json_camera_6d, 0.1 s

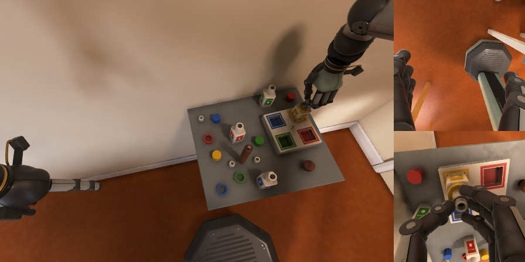R 390 -108 643, 9 48 87, 18 86 -49, 15, tips 0 -14 144, 23 8 145, 0 18 147, -23 8 145. L -307 144 428, 6 41 91, 97 -22 4, 126, tips 0 76 145, 23 -74 147, 0 -74 147, -23 -74 147. Base. Camera 707, -6 -41 -91
{"right": {"position": [0.390, -0.108, 0.643], "rotation": [0.980, -0.198, 0.011, 0.178, 0.855, -0.487], "gripper": 0.015, "thumb": [0.000, -0.014, 0.144], "index": [0.023, 0.008, 0.145], "middle": [0.000, 0.018, 0.147], "ring": [-0.023, 0.008, 0.145]}, "left": {"position": [-0.307, 0.144, 0.428], "rotation": [-0.218, -0.883, 0.416, 0.974, -0.224, 0.036], "gripper": 0.126, "thumb": [0.000, 0.076, 0.145], "index": [0.023, -0.074, 0.147], "middle": [0.000, -0.074, 0.147], "ring": [-0.023, -0.074, 0.147]}, "base": [0.000, 0.000, 0.000]}

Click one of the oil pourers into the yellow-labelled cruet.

{"right": {"position": [0.390, -0.106, 0.645], "rotation": [0.980, -0.197, 0.012, 0.178, 0.855, -0.487], "gripper": 0.017, "thumb": [0.000, -0.016, 0.144], "index": [0.023, 0.010, 0.145], "middle": [0.000, 0.019, 0.147], "ring": [-0.023, 0.009, 0.145]}, "left": {"position": [-0.307, 0.144, 0.427], "rotation": [-0.218, -0.883, 0.415, 0.974, -0.224, 0.036], "gripper": 0.126, "thumb": [0.000, 0.076, 0.145], "index": [0.023, -0.074, 0.147], "middle": [0.000, -0.074, 0.147], "ring": [-0.023, -0.074, 0.147]}, "base": [0.000, 0.000, 0.000]}
